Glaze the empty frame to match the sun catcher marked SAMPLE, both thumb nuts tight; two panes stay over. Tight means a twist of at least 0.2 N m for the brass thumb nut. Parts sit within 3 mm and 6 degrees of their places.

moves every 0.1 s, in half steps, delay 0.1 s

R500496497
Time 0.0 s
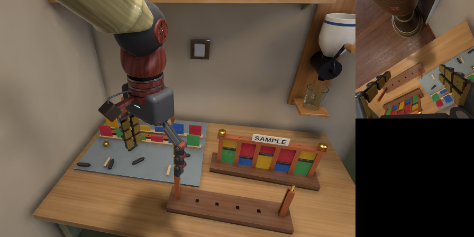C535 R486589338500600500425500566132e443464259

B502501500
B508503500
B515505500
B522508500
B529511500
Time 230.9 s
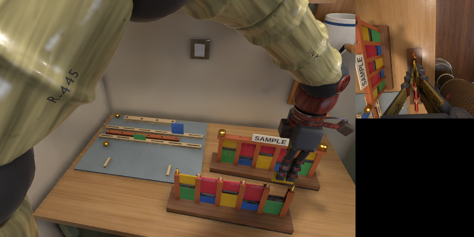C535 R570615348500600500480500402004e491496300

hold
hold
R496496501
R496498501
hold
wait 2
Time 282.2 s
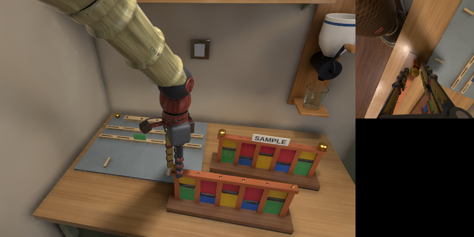C535 R497623364499600500459500591036e457486295

R500498497502386499500
R500500500500386500500
R500498497501386502500
R500500497501386502500
R500500497500386500476
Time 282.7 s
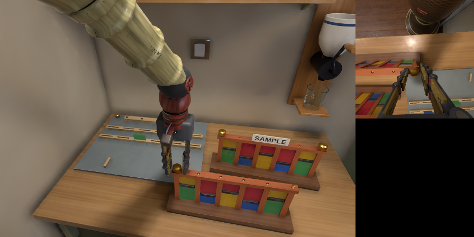C535 R497623364499600499401500510036e457486295

R499500498500386500500
R499500498500394500500
R500498497501432502500
R499498496501474502500
hold
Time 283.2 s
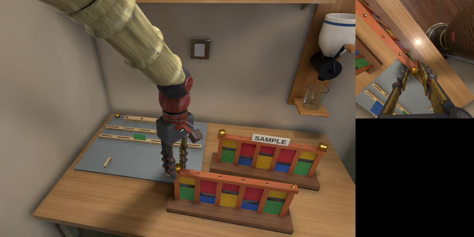C535 R497623364500600499425500434032e457486295

hold
R498498497
hold
hold
R498498497500546500500
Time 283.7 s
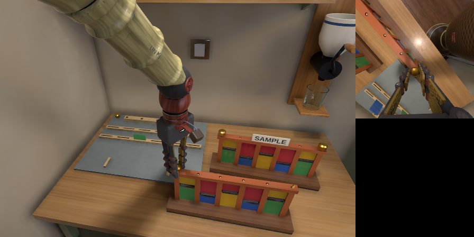C535 R497623364500600500425500434025e457486295

R498498497500590500500
R498498497498608501500
R498498497498610501500
R498498497500610503500
R498498497501610502500
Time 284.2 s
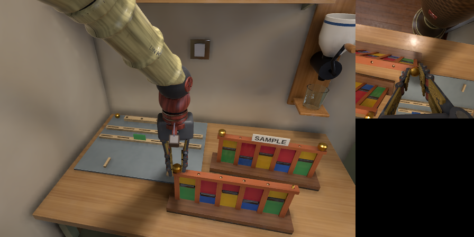C535 R497623364501600499400501508025e457486295

R498498497501612502500
R498498497501612502500
R498498497501612502500
R498498497501610502500
R498498497501610502500
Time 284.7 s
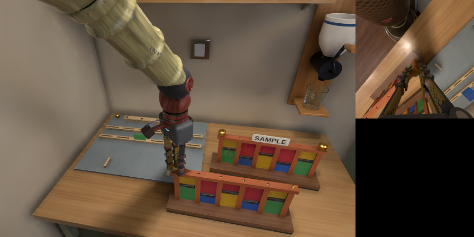C535 R497623364500600500453500588025e457486295

R498498497501608502500
R498498497501596502500
R499498498500582500500
R499498498500570500500
R500498497502562499500
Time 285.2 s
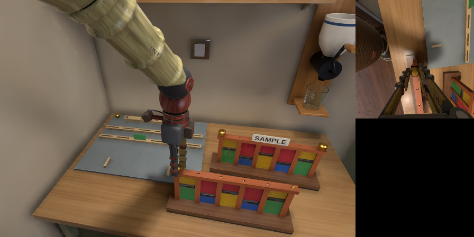C535 R497623364500600500535500594025e457486295

R500498497501554502500
R500498497501546502500
R500500497498528501500
R499500496498512501500
hold
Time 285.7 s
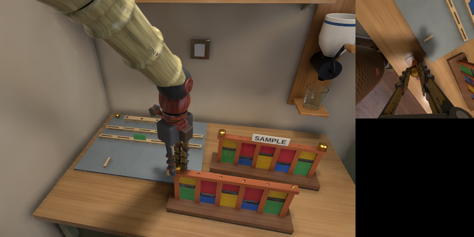C535 R497623364500600501566499575025e457486295

hold
R500496497500500500500
hold
hold
hold
R500496497500500500513
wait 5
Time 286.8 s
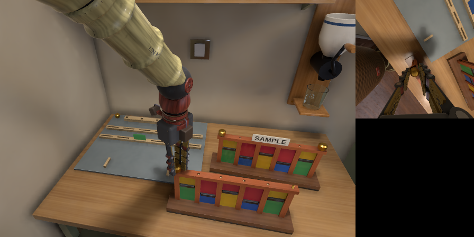C535 R497623364500600501566499575030e456486295

hold
hold
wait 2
R499484496500502500500
R499468498
R492448510501496502500
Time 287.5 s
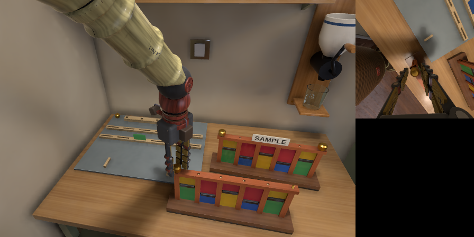C535 R497622364500600500567500575038e456486294

R481442525501488502500
R462466558503466500500
R445500585507442500500
R435526602508432501500
R433532606508432501500
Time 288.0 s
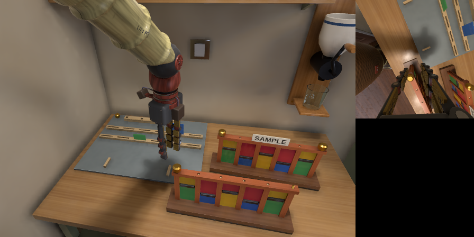C535 R489614376500600503547498588038e454485296

R430532605510432500500
R430530605512432499500
R430530605513432498500
R430530605513434498500
R429532608513434498500
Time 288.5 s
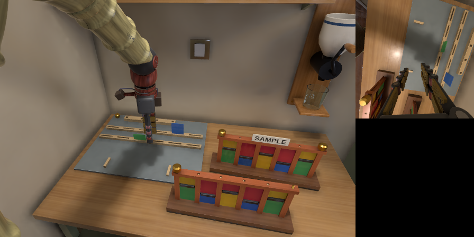C535 R471623405497600509487491599038e453492315

R429532608514432495500
R431532607514432495500
R431530607515434494500
R431530607514434492500
R430530605514432492500
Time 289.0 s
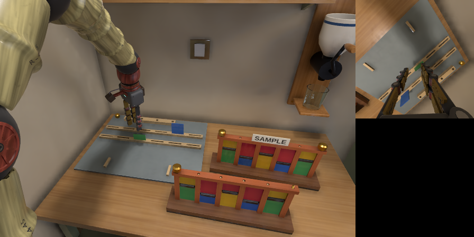C535 R453631434494599516432485572038e448504336

R429530608516434491500
R432532609516434489500
R431532607516434489500
R431530607516434489500
R431530604516436489500
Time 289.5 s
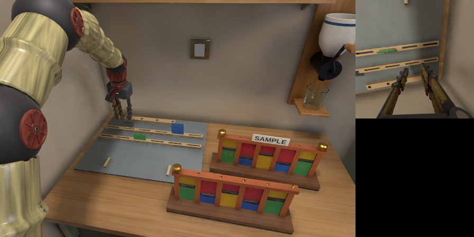C535 R434640463492597522403488519038e440521355

R435528599516440489500
R446524584516448489500
R457522564513458491500
R476520536508476494500
R494520512
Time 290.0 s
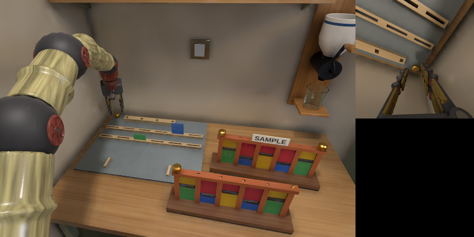C535 R418648487490596528405499469038e433542369

R502510499
hold
hold
hold
R500506500
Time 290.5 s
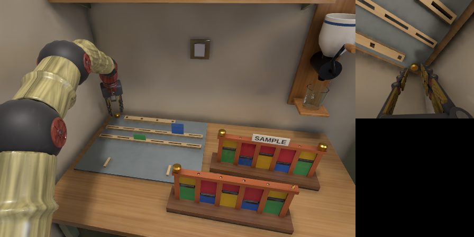C535 R417651489490595529406501465038e433546370

R501514502
R501524504
R497528507503500500479
R496526505
R497514502
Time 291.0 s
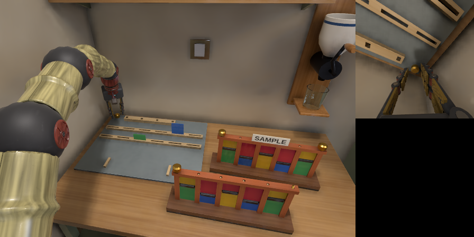C535 R417656491490595529406501465038e432550372

R500502500
R500498497
hold
hold
hold
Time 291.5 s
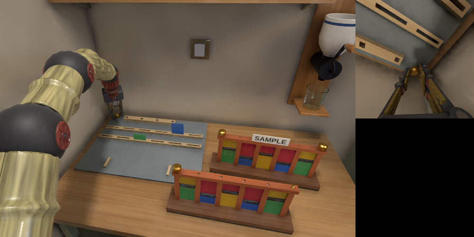C535 R417659492490595530406501465026e432552373

hold
R500484497
R502464496
R506430491
R514412478
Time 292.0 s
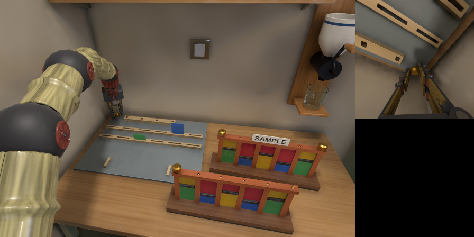C535 R417656492490595530406501465026e432551373

R539422451500492500500
R567452421497486500500
R587480405497482500500
R591496400497482500500
R591504397497482500500
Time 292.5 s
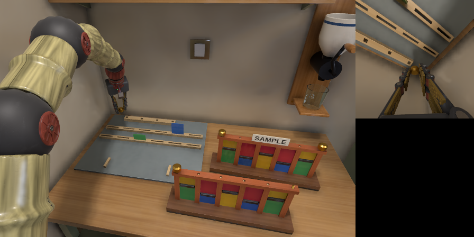C535 R429642478488595530409501458026e440530361

R590504398497482500500
R590504398497482500500
R590504398496480498500
R591504400497480500500
R591504400497482500500
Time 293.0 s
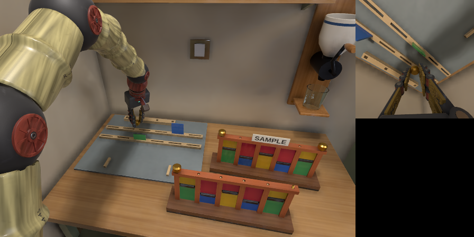C535 R453644451483595526418501443026e453517347

R591506397499482498500
R590504398499482498500
R589506401498482501500
R583514410498482501500
R557536435500488500500
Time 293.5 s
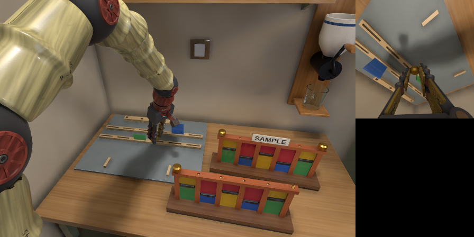C535 R477645425479595523429501430026e465510334

R530552467499494498500
R510550486
R504532495
R501512494
hold
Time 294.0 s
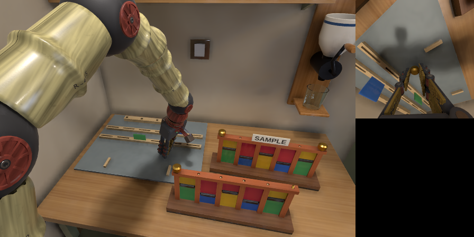C535 R485657417478595521433501426026e471515335

R500494497
hold
hold
hold
R500500497
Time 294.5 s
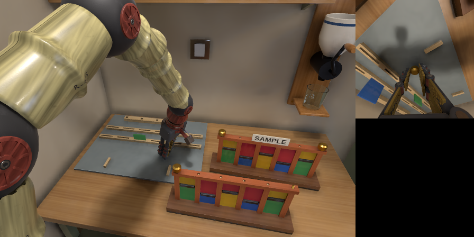C535 R485657416478595521433501426026e471515335

R502504499
R500506500
R500506500501500502512
hold
R500498497
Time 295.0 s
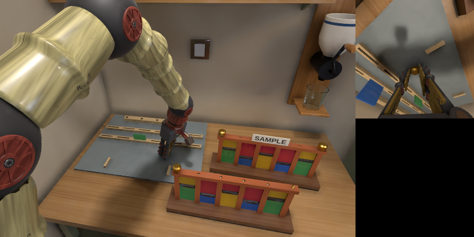C535 R485659417478595521433501426026e471517336

hold
hold
hold
hold
R499498498498500497500
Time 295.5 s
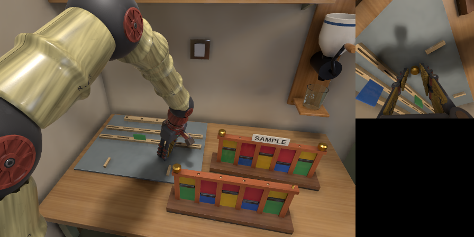C535 R485659417477595521433501426037e471517336

R499498498497500495500
R499498498491500491500
R499498498488500486500
R497498500485500481500
R496498501483500480500
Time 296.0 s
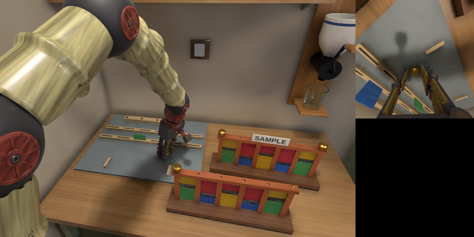C535 R485659417484597515433500426038e469516338

R497496500483500480500
R500494500486500483500
R500496500489500488500
R500496500494500492500
R498496497498500497500
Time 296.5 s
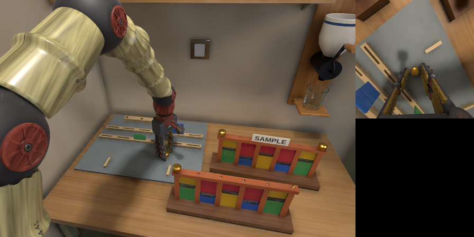C535 R485659418499600502433501426038e464517343

hold
hold
hold
R500500497500500500480
R502500496
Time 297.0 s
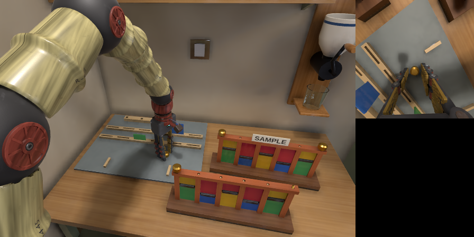C535 R485659418500600501433501426038e463517343

hold
hold
hold
hold
hold
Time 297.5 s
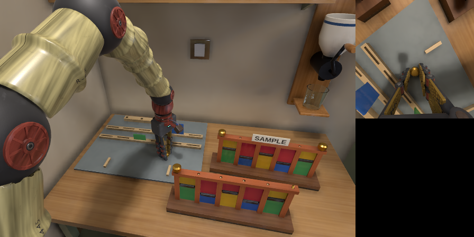C535 R485660418500600501433501426025e463518344

hold
R500484497
R503468493500500500490
R526452477500492500500
R552444456500484500500
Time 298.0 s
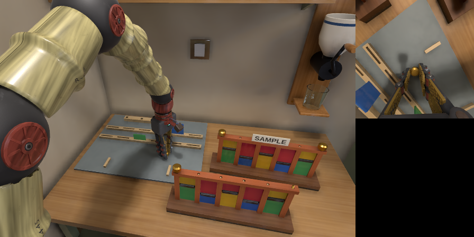C535 R485657417500600501433501426025e463516342

R577442436500476500500
R589444425498472501500
R594448422498470501500
R595448423499470498500
R594446422499470498500
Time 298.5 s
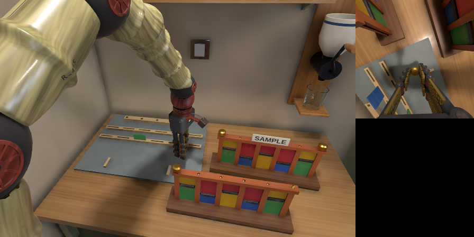C535 R505644401499600501450501413025e470506328

R595444423499470498500
R596446421499470498500
R596448421499470498500
R596448421499470498500
R597446422498470497500
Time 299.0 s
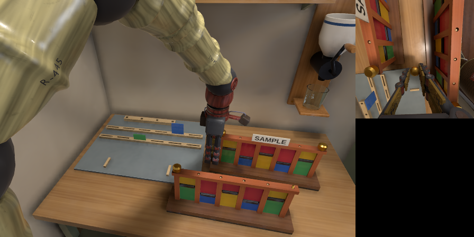C535 R530630381500600502476501403025e477499314

R597446422496470498500
R597448422497470500500
R597448422499470498500
R596448421499468498500
R594450425499468498500
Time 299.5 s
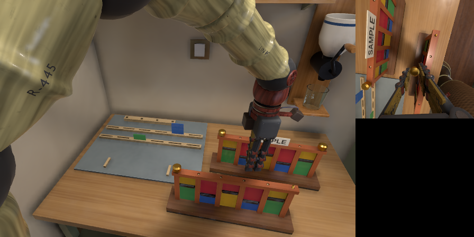C535 R555617361500600501503501400025e484496303

R587460429499470498500
R562498449499480498500
R534532471499490498500
R512544489
R502528499
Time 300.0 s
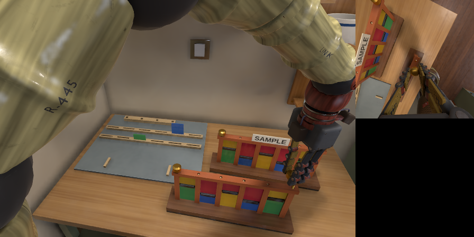C535 R574614346499600501525501403025e492498299

R497510500
hold
R496496498
hold
hold
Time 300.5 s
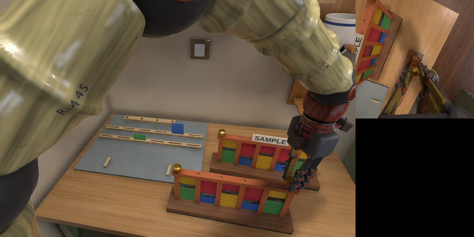C535 R574618345500600500525500403025e493499299

hold
R496496501
hold
hold
R497496500
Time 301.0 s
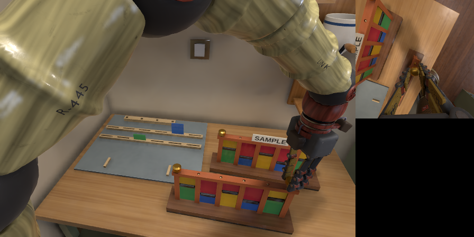C535 R574618346500600500525500403025e493499299

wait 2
R504496499
R511498502499500498500
R514498502
R512498504
R508500501
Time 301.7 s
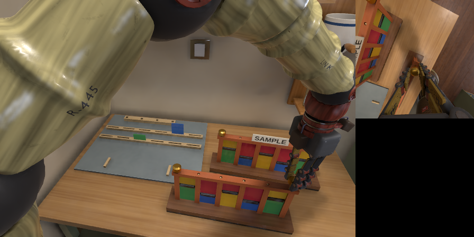C535 R577618346501600500525499403025e495500300

R503502500
R500506500
R499508498
R497510500
R497508500
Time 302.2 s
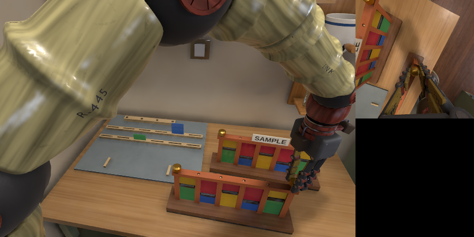C535 R578621347501600500525500403025e496501301

R497504500
hold
hold
R497500500500546500500
R497500500500592500500
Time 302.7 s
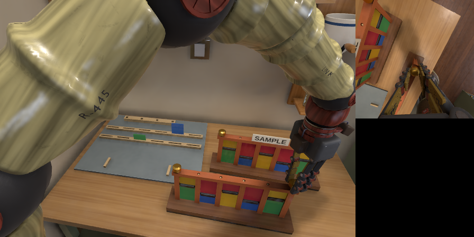C535 R578622347501600500522500402025e497502301

R497500500500612500500
R497500500500614500500
R497500500500614500500
R497500500500614500500
R497500500498614501500
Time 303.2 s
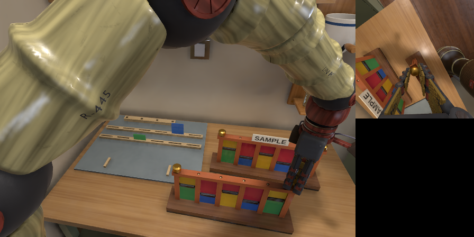C535 R578622347500600500429500430025e497502301

R497500500498614501500
R496500501500614500500
R496500501500616500500
R496500501498616501500
R496500501498614501500
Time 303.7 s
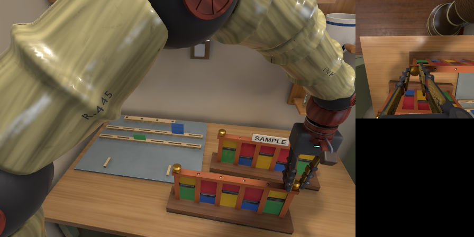C535 R578622347500600500404500526025e497502301

R496500501500614500500
R496500501500614500500
R496500501500614500500
R496500501500614500500
R496500501500614500500
